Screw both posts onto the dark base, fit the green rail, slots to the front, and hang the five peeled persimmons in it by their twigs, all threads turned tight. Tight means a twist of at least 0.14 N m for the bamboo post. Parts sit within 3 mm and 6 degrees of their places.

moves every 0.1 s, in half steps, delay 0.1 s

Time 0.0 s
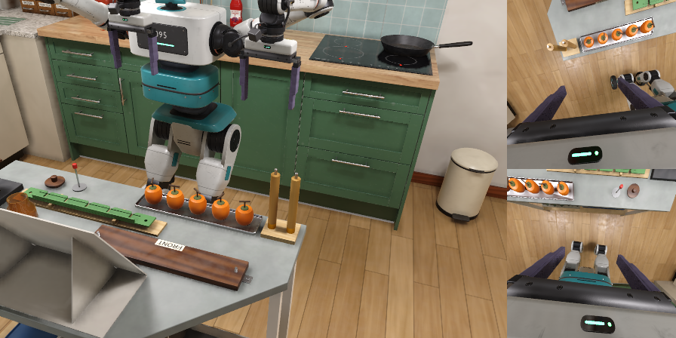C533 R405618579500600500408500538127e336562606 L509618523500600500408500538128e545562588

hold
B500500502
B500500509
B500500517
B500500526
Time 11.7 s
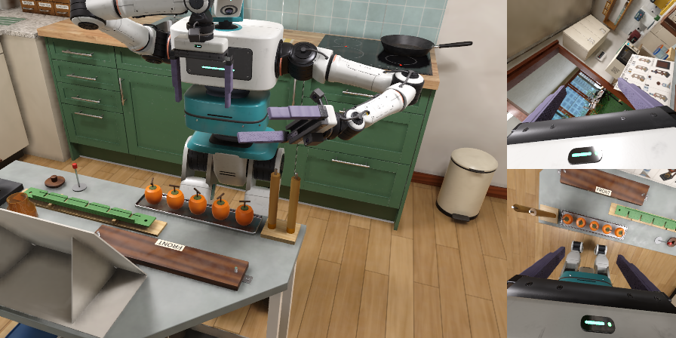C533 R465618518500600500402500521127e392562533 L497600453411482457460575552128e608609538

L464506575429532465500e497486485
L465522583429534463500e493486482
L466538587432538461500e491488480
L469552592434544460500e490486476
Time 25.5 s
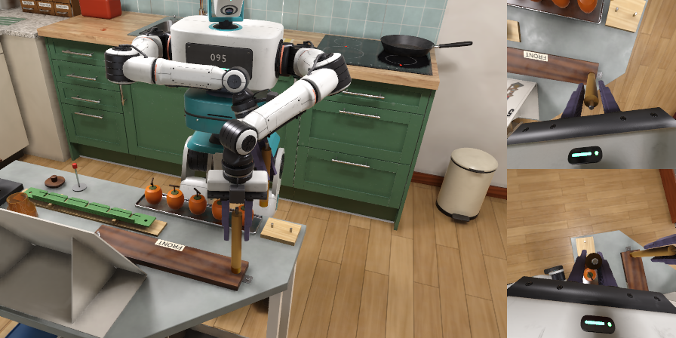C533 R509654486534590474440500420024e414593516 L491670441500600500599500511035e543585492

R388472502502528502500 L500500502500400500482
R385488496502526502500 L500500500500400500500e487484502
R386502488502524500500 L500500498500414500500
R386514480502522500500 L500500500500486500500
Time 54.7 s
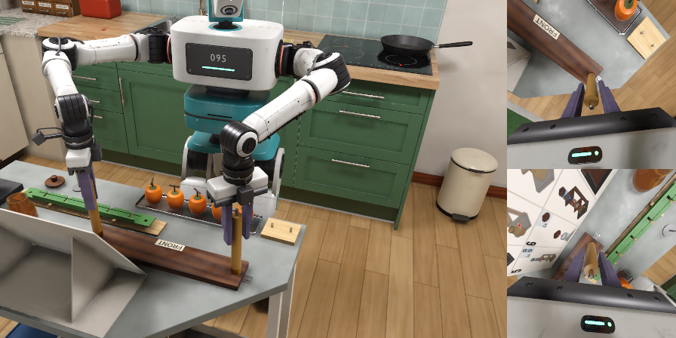C533 R396670471500600500470500595035e364595539 L491671441500600500582500558035e543585492

R500500500500482500500 L500500502500482498500
R500500500500560500500e502490498 L500500500500560500500
R500500500500596500500 L500502500500598500500
R500500500500602500500 L500502500500608500500
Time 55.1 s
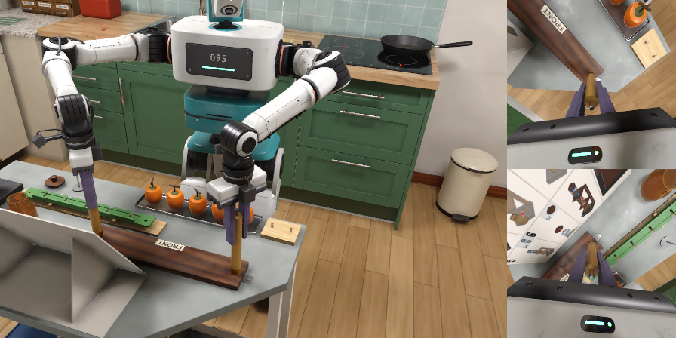C533 R396670471500600500474500597024e364595539 L491671441500600500584500554024e543585492

R500500502500602500500 L500504500500608500500
R500500502500604500490 L500504500500606500490
R500500502500604500500 L500504500500606500500
R500500502500602500500 L500506500500606500500
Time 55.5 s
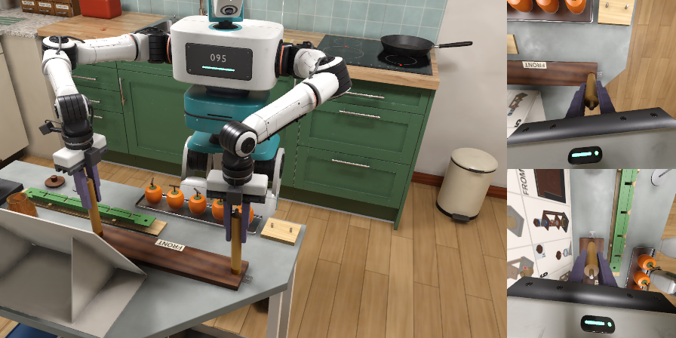C533 R396670471500600500549500587024e364594539 L491671441500600500597500477024e544587492

R500500502500602500500e502490500 L500506500500606500500e502508498
R500500502500604500500 L500506500500606500500
R500500502500604500500 L500506500500606500500
R500500502500602500500 L500506500500606500500
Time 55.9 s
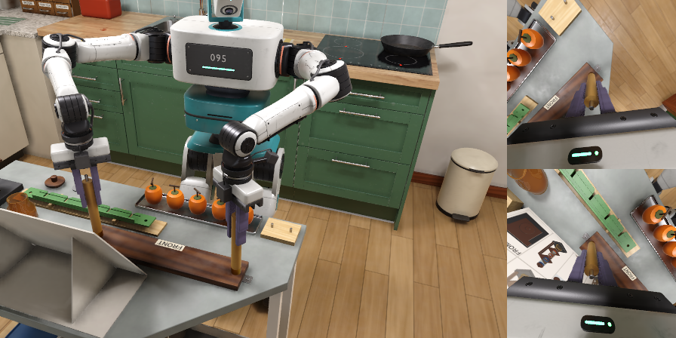C533 R396671471500600500596500528024e365592539 L491671441500600500552500414024e545589491

R500500502500602500500 L500506500500606500500
R500500502500604500500 L500506500500606500500
R500500502500604500500e502488500 L500506500500606500500e504506501
R500500502500602500500 L500506500500606500500
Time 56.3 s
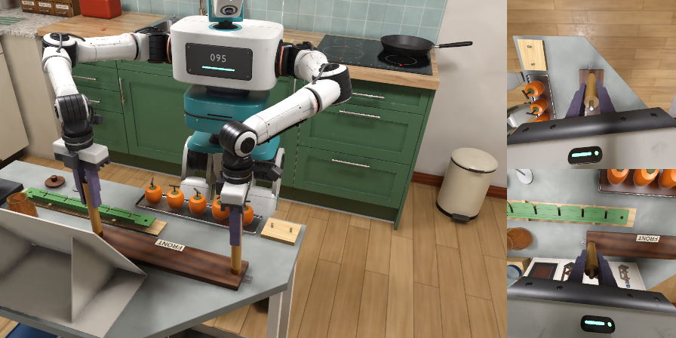C533 R396671471500600500588500453024e365592539 L491671441500600500475500403024e546591491

R502500502500602500500 L500506500500606500500
R502500502500604500500 L500506500500606500500
R502500502500602500500 L500506500500606500500
R502500502500602500500 L500506498500606502500
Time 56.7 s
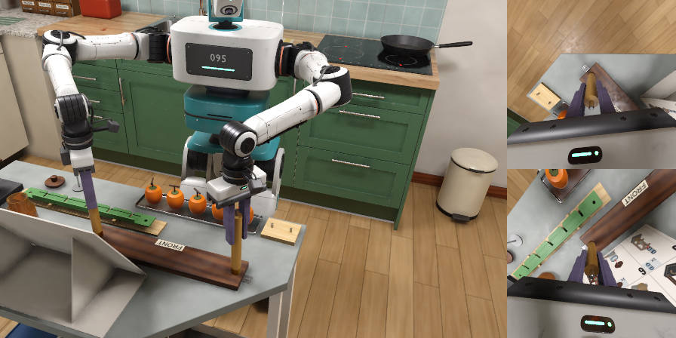C533 R396671471500600500530500405024e365590538 L491671441500600500414500449025e546593491

R502500502500604500500e504486501 L500506498500608500500e500506498
R502500500500604500511 L498504498500608500500
R502500500500602500500 L500504500500608502500
R502500500500594500500 L500504500500600500500
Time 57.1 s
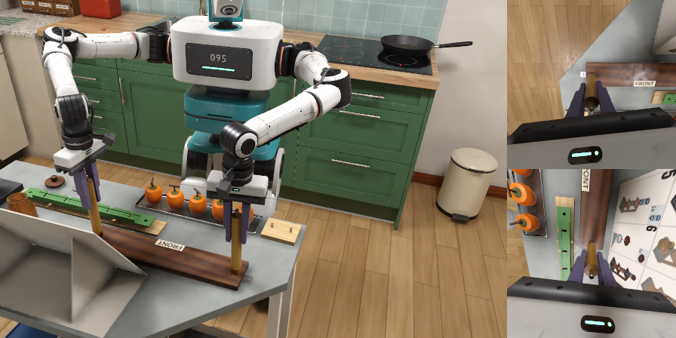C533 R396671471500600500455500411024e366588538 L491671441500600500403500525025e546594491

R502500500500560500500 L500502500500564502500
R500500500500522500500 L500502500500526502500
hold
hold
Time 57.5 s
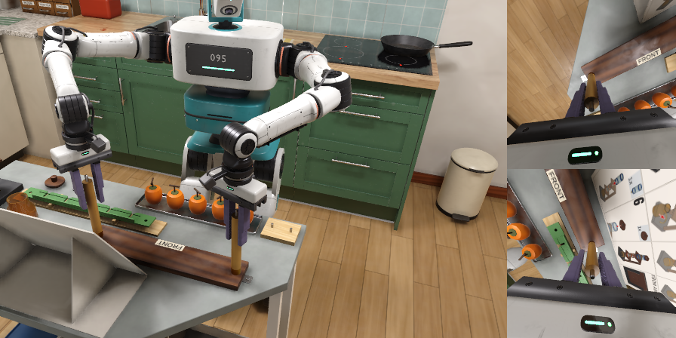C533 R396671471500600500426500432035e366587538 L491671441500600500420500560024e547595491

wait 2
R500500500500458500500 L500502500500500500526
R500500500500414500500
R500502500500398500500
R500502500500398500500
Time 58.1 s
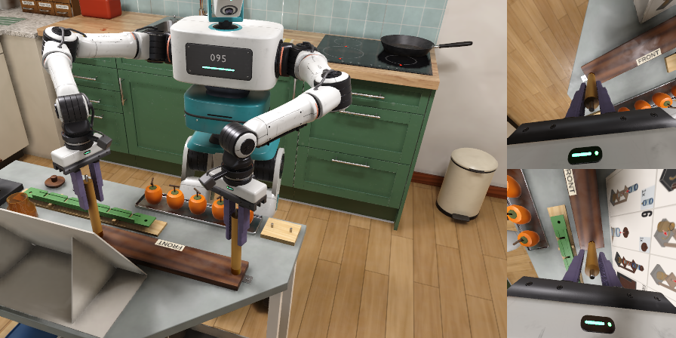C533 R396671471500600500451500413035e366588538 L491672441500600500420500560030e547595491

R500500500500398500500e498504502
R498500500500396500500 L500496500
R500500500500396500500 L500478500
R500500500500398500500 L500458500
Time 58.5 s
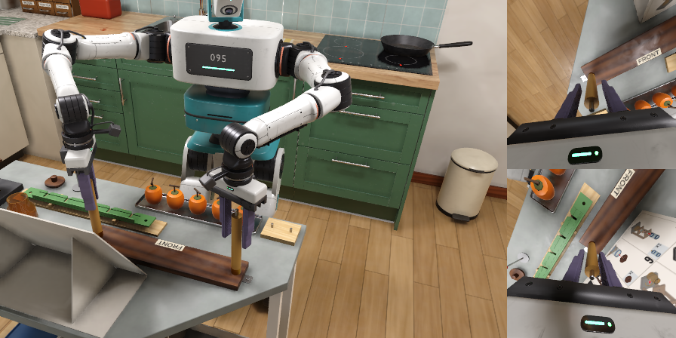C533 R396671471500600500526500403035e365590538 L491672441500600500420500560050e547595491

R500500500500398500500 L500442500
R500500500500398500500e497502504 L500438500
R500500500500398500500 L498434500
R500500500500396500500 L498434502e491464504
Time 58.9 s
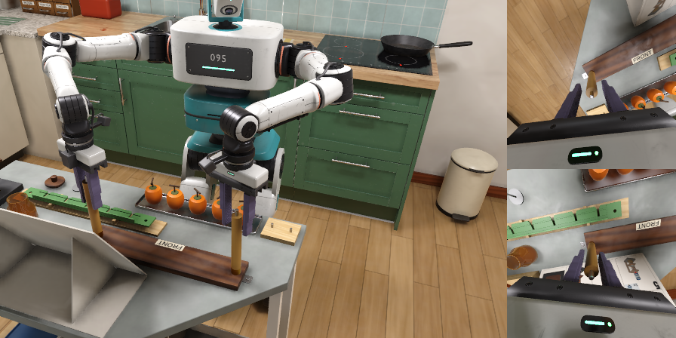C533 R396671471500600500586500448035e365591539 L491660441500600500420500560050e547590491

R500500500500396500500 L500434500500498500500
R500500500500398500500 L504434503500494500500
R500500500500398500500 L510432512500482500500
R500500500500398498500 L522434524500470500500
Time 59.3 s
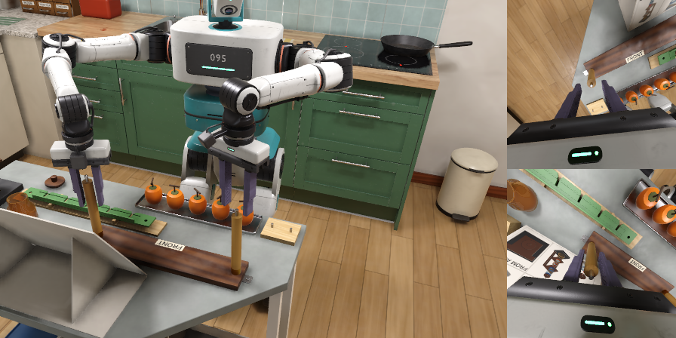C533 R396671471500600500597500523035e365593539 L491646441500600500419500558050e546583493

R500500500500398498500e500500500 L543452544500462500500
R500500500500396500500 L558476563502456500500
R502498498500396502500 L568496573502454500500e596488533
R502500500500398500500 L571506578502454500500e597494540
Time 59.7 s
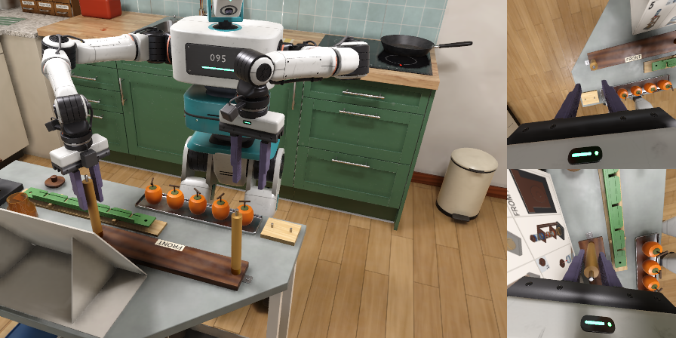C533 R396671471500600500554500584035e364593539 L500635450500600499406500534050e558577497

R500500500500398500500 L573512580502454500500e593502545
R498500500500398500482 L573514580502452500500
R500500500500396500500 L573514580502452500500
R500502500500410500500 L573512580502454498500
